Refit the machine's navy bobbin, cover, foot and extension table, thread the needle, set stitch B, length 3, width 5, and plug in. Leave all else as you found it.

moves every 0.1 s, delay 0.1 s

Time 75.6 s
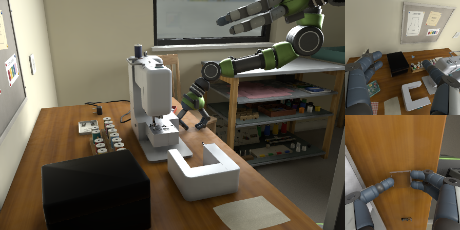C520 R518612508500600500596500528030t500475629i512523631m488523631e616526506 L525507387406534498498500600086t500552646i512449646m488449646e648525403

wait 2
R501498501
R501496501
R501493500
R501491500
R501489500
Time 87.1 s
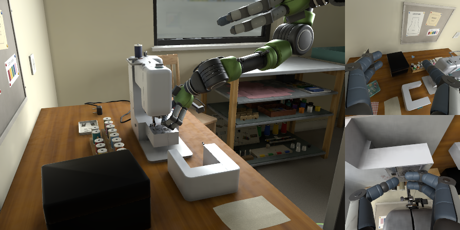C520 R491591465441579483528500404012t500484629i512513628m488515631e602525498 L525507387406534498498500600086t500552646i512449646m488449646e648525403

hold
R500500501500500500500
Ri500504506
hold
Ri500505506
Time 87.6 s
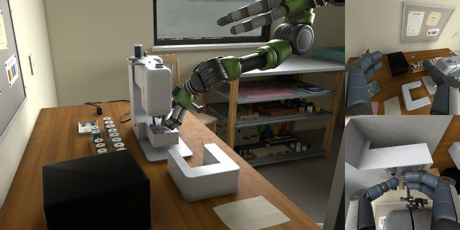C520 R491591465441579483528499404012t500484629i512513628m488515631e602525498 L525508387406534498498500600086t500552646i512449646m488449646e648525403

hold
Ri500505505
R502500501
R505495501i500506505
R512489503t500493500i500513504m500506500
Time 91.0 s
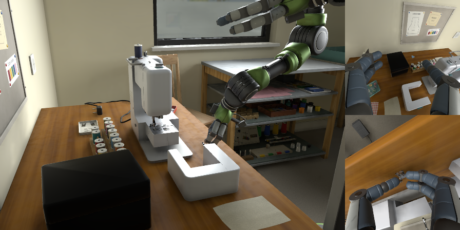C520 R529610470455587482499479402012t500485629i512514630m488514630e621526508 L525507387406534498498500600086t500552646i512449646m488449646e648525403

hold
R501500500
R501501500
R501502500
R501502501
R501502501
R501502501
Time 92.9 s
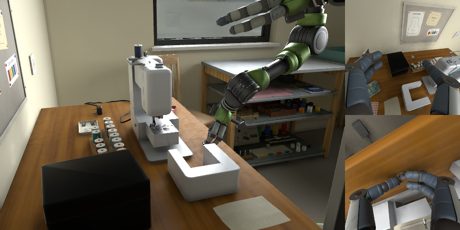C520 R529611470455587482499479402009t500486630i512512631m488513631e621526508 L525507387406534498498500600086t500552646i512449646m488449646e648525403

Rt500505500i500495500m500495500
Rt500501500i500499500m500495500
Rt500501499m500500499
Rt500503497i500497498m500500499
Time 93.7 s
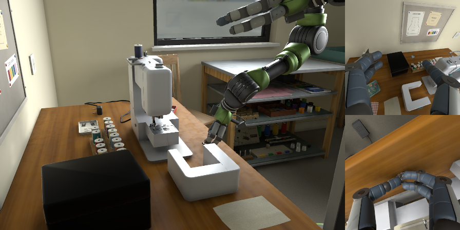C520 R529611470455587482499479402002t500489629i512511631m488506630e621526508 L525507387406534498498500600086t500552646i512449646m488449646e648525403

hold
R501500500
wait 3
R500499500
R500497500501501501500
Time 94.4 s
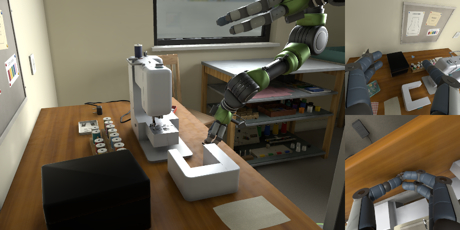C520 R529611470455587482499479402002t500489629i512511631m488506630e621526508 L525507387406534498498500600086t500552646i512449646m488449646e648525403

R500495500
R500493500
R501491500t500502499i500498499
R501490500500500500500
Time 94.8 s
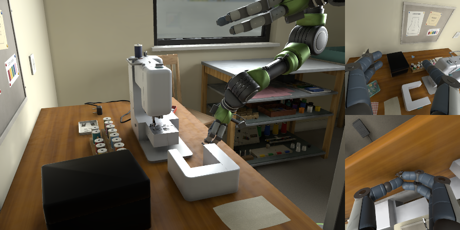C520 R529610470454587483498480402000t500492628i512508630m488506630e621526508 L525507387406534498498500600086t500552646i512449646m488449646e648525403

R501492500t500501500i500499500
Ri500499500m500499500
Ri500499500
Rt500501500i500499500
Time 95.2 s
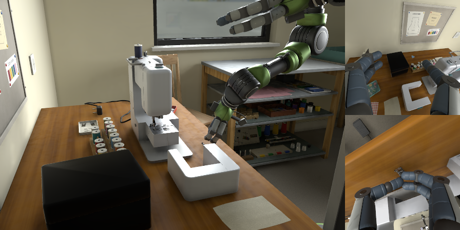C520 R529608470454587483498480402000t500494627i512507629m488506630e621526509 L525507387406534498498500600086t500552646i512449646m488449646e648525403

Ri500499500
Rt500499500i500501500m500501500
Rt500494502i500505501m500505501
Rt500490502i500509501m500509501
Rt500491502i500509501m500509501
hold
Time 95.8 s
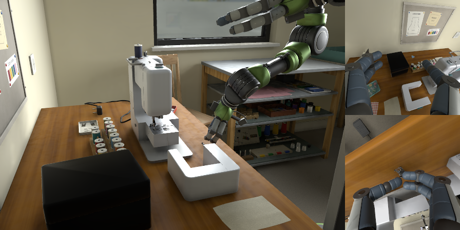C520 R529608470454587483498480402000t500491628i512509630m488508630e621526509 L525507387406534498498500600086t500552646i512449646m488449646e648525403

hold
Rt500499500i500501500
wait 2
R501502500t500501500i500499500m500499500
R501504500
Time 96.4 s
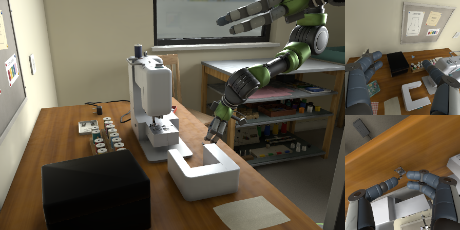C520 R529608470454587483498480402015t500483630i512516631m488515631e621526509 L525507387406534498498500600086t500552646i512449646m488449646e648525403

R500506500500501500500
R500507501i500499500
hold
hold
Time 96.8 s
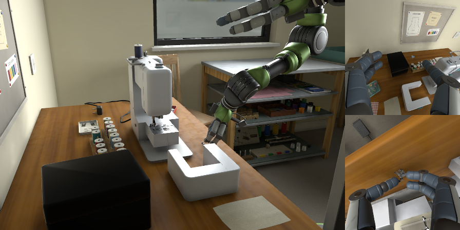C520 R529610470454587483498480402013t500484630i512515630m488515631e620526508 L525507387406534498498500600086t500552646i512449646m488449646e648525403

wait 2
R501500500
hold
R501501500
R501501500
R501502500
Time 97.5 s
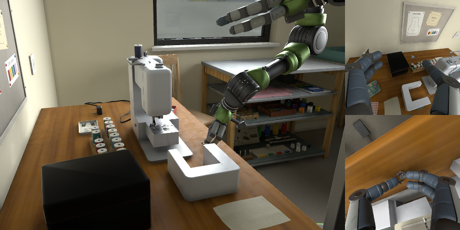C520 R529610470454587483497480402013t500484630i512515630m488515631e620526508 L525507387406534498498500600086t500552646i512449646m488449646e648525403

R501502500
R501502500
R501502500
R501503500
hold
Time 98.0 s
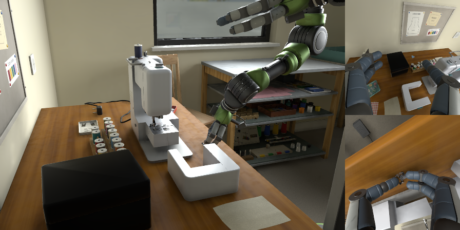C520 R529611470454587483497480402013t500485629i512515630m488515631e620526508 L525507387406534498498500600086t500552646i512449646m488449646e648525403

R501499500
hold
hold
hold
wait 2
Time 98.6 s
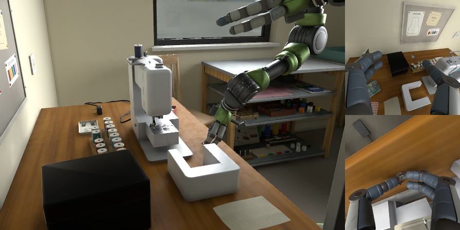C520 R529611470454587483497480402013t500484629i512515630m488515631e620526508 L525507387406534498498500600086t500552646i512449646m488449646e648525403

Rt500505500i500495500m500495500
hold
Rt500505500i500495500m500495500
Rt500505500i500495500m500495500
Rt500501500i500499500m500495500
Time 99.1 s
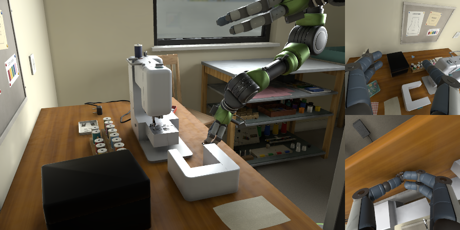C520 R529611470454587483497480402004t500489630i512510631m488510631e620526508 L525507387406534498498500600086t500552646i512449646m488449646e648525403

Rt500501499i500499499m500499499
R500501500t500503498i500498499m500499499
Rt500504498i500497499m500499499
hold
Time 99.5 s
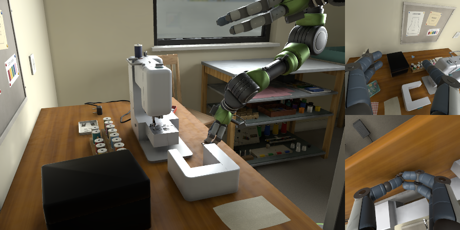C520 R529611470454587483497480402000t500491629i512509630m488507630e620526508 L525507387406534498498500600086t500552646i512449646m488449646e648525403

hold
hold
Rt500501500i500499500m500499500
R501499501499500500500i500498500
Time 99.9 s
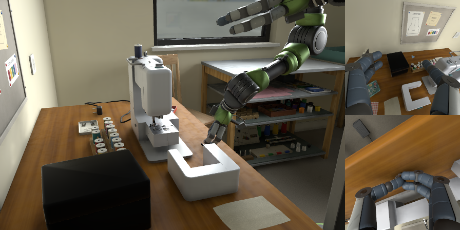C520 R529611470454587483497480402000t500494628i512507630m488506630e620526508 L525507387406534498498500600086t500552646i512449646m488449646e648525403

R501498501m500498499
R501496501t500501499
R501494500t500502499m500498499
R501492500i500499499
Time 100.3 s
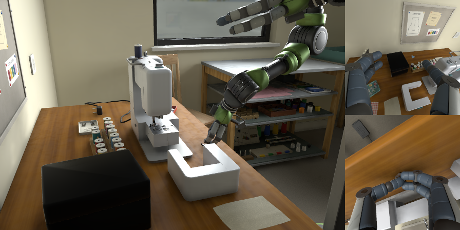C520 R529611470455587482497479402000t500494628i512505630m488505630e620526508 L525507387406534498498500600086t500552646i512449646m488449646e648525403

R501490500
R500489500t500500501i500499500m500499500
R501488500
R500487500
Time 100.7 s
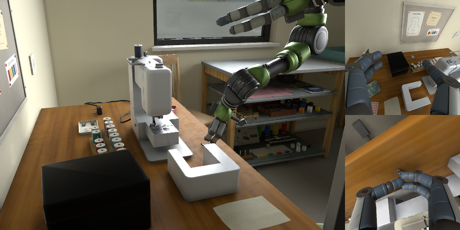C520 R529608470455587482497479402000t500495628i512505630m488505630e621526508 L525507387406534498498500600086t500552646i512449646m488449646e648525403

R501488501
R501489501
hold
hold
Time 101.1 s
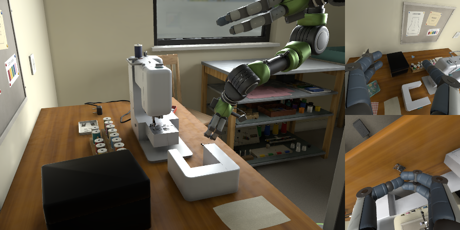C520 R529604470455587482497479402000t500494629i512505630m488505630e622526509 L525507387406534498498500600086t500552646i512449646m488449646e648525403

hold
hold
R500500500502496498500
R500500500505490495500t500498500i500502500m500501500
R500501499509482491500t500492501i500508501m500508501
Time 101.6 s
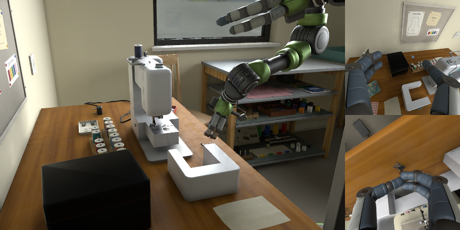C520 R529604470455588482498479402000t500494629i512505630m488505630e622526509 L525507387406534498498500600086t500552646i512449646m488449646e648525403

R500502499512474488500t500487501i500512501m500513501
R499503499515468484500t500488500i500511500m500512500
R499504499517464482500t500493500i500507500
R499504499518464482500
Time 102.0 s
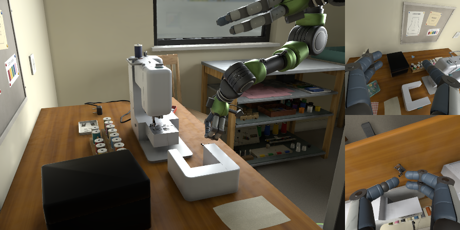C520 R529605470470594483519489403015t500483630i512515631m488515631e619526507 L525507387406534498498500600086t500552646i512449646m488449646e648525403

R499504498517465483500
R500503498515470485500
R500502499512477488500
R500501500507485493500
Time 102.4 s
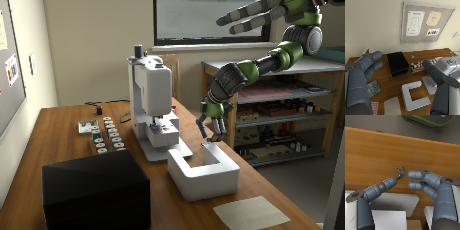C520 R529606470493600494553499415021t500481629i512518631m488518630e612526503 L525507387406534498498500600086t500552646i512449646m488449646e648525403

hold
hold
hold
hold
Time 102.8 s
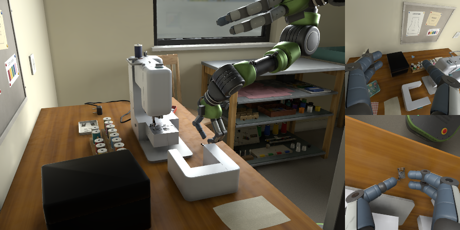C520 R529607470499600500563500423021t500481629i512518631m488518630e610526501 L525507387406534498498500600086t500552646i512449646m488449646e648525403

hold
R501504501501501500500
R500508501501502499500
R500511501
R500512501
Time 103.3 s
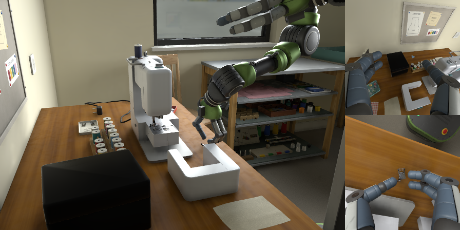C520 R529608470500600500563500422021t500481629i512518631m488518630e609526501 L525507387406534498498500600086t500552646i512449646m488449646e648525403

hold
hold
R501501500
hold
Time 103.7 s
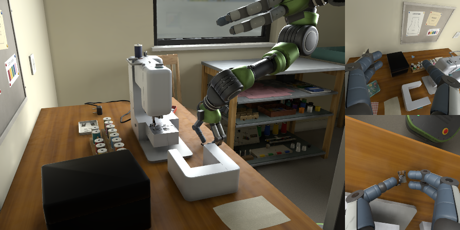C520 R529611470501600500562500422021t500481629i512518631m488518630e608526500 L525507387406534498498500600086t500552646i512449646m488449646e648525403

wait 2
R500501500
hold
R500502500
R501502501
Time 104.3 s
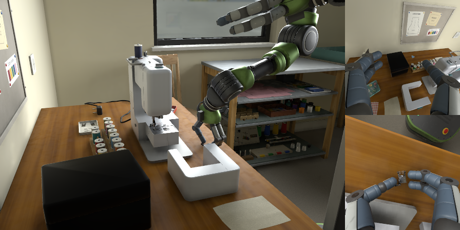C520 R529611470500600500562500422021t500481629i512518631m488518630e608526500 L525507387406534498498500600086t500552646i512449646m488449646e648525403

R501502501
R501502501
R501502500
R501502500
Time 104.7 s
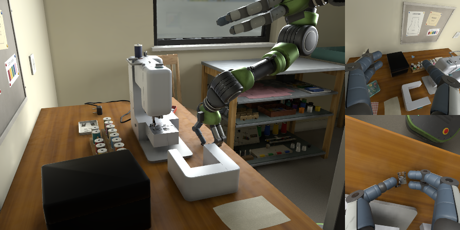C520 R529612470500600500562500422021t500481629i512518631m488518630e607526500 L525507387406534498498500600086t500552646i512449646m488449646e648525403

R501502500
R501503500
R501499500
R501499500t500499501
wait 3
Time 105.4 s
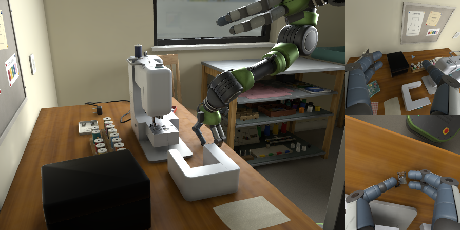C520 R529612470500600501562500422021t500481629i512518631m488518630e607526500 L525507387406534498498500600086t500552646i512449646m488449646e648525403

hold
Rt500503500i500496500m500497500
Rt500505500i500495500m500495500
Rt500505500i500495500
Rt500505500i500495500m500495500
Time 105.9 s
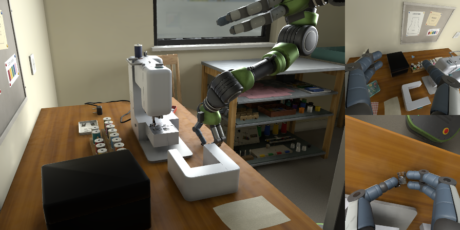C520 R529612470500600500562500422014t500484629i512515631m488515630e607526500 L525507387406534498498500600086t500552646i512449646m488449646e648525403

Rt500505500i500495500m500495500
Rt500505500i500495500m500495500
Rt500500501i500499500m500495500
Rt500499500m500495500
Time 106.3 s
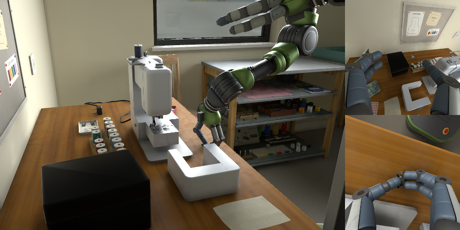C520 R529612470500600500562500422004t500489630i512511631m488510630e607526500 L525507387406534498498500600086t500552646i512449646m488449646e648525403

Rm500495500
R501501500t500503499i500498499m500500499
Rt500505498i500496498m500500499
hold
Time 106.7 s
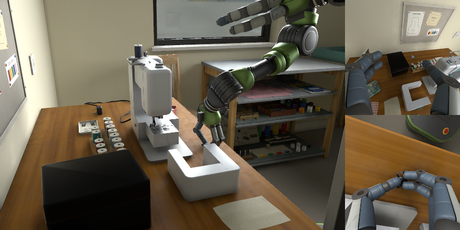C520 R529612470500600500562500422003t500488629i512511631m488506630e607526500 L525507387406534498498500600086t500552646i512449646m488449646e648525403

R501500501
Rm500499499
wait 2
R501499500
R501498500
R501497500
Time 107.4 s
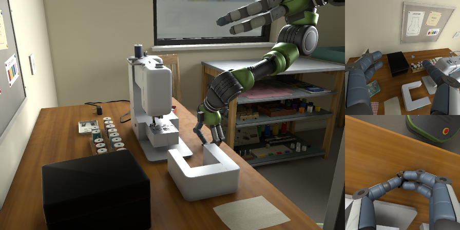C520 R529612470500600500562500422002t500489629i512511631m488507630e607526500 L525507387406534498498500600086t500552646i512449646m488449646e648525403

R500496500
R500494500
R500493501m500499500
R501491501t500501500i500499500
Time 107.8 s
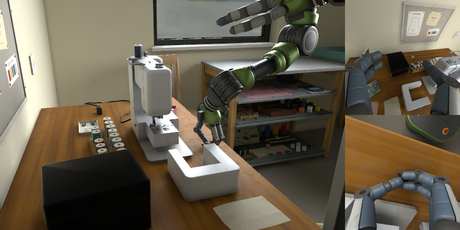C520 R529611470500600500562500422000t500492628i512507629m488506629e608526500 L525507387406534498498500600086t500552646i512449646m488449646e648525403

R501490501i500499500
R501491500t500501500i500499500
Rt500501500i500499500m500499500
Ri500499500
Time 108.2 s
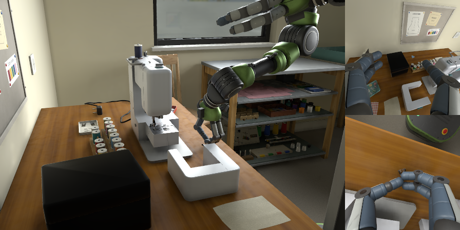C520 R529609470500600500562500422000t500493628i512506629m488506629e609526500 L525507387406534498498500600086t500552646i512449646m488449646e648525403

Rt500501500i500499500
Ri500499500m500499500
R501499500501496501500t500499500i500501500m500501500
R501499500502491503500t500493501i500507501m500507501
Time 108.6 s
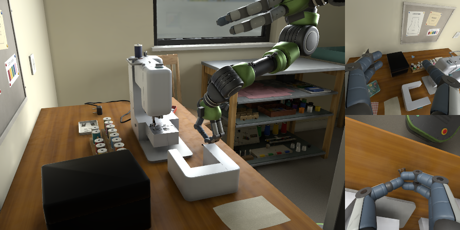C520 R529608470500600500562500422000t500494628i512505629m488505629e609526500 L525507387406534498498500600086t500552646i512449646m488449646e648525403

R501499499504484505500t500488501i500512501m500512501
R502499499506478507500t500488501i500511501m500512501
R502499499506476508500
R502499499505478507500
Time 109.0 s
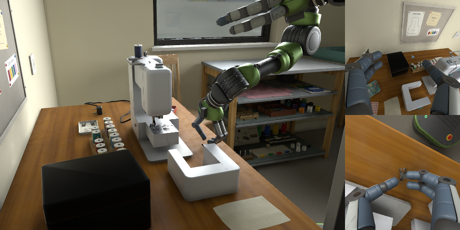C520 R529608470495600505574507434017t500482629i512516630m488516631e611526502 L525507387406534498498500600086t500552646i512449646m488449646e648525403

R502499500504484505500
R501499500502490503500i500501500
hold
hold
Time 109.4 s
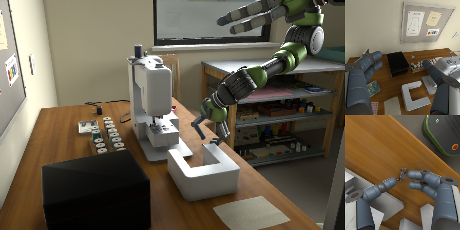C520 R529608469489599507584513448021t500480629i512518631m488519631e615526505 L525507387406534498498500600086t500552646i512449646m488449646e648525403

hold
hold
R501501500500505501500
R501503500500510501500
R502505499500513501500
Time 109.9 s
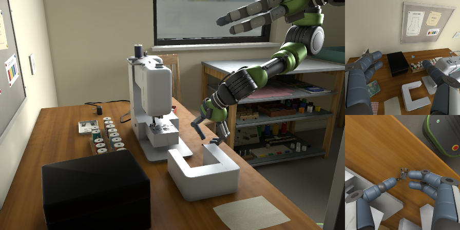C520 R529608470488599507584514448021t500480629i512519631m488519631e616526505 L525507387406534498498500600086t500552646i512449646m488449646e648525403

R502506499500514500500
R502509500500511500500
R501509500500508500500
R501507500
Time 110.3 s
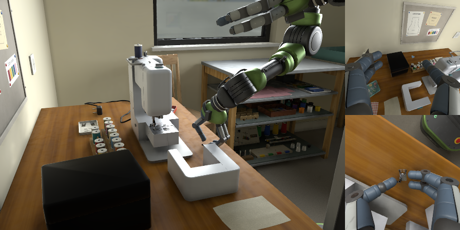C520 R529610469489599509576514437021t500480629i512519631m488519631e613526502 L524507387406534498498500600086t500552646i512449646m488449646e648525403

hold
hold
hold
hold
